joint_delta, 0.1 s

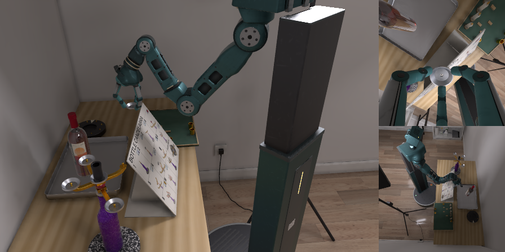R joints -31 32 119 18 -112 167, 438 249 332, 1 1 -100, -56 -83 -2, 44, tips 0 -31 152, 26 15 152, -26 15 152. Torso joints 729. Base. Camera -511 856 901, 61 -59 -52, -70 -71 -2

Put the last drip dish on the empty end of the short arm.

R416497511502494511485t500506498i493496498m507496498
